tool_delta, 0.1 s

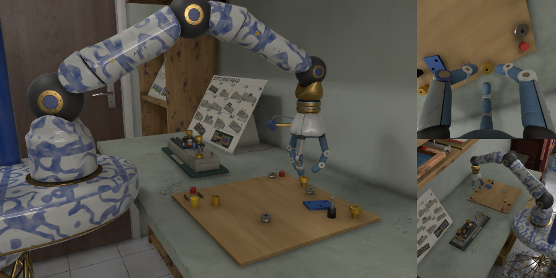R 252 289 843, 0 100 0, 55 0 84, 37, tips 0 -27 146, 23 13 146, -23 14 146. Base. Camera 351, 0 24 97, 100 1 0

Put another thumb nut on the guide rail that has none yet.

R500502511500500500499t500501500i500499500m500500500
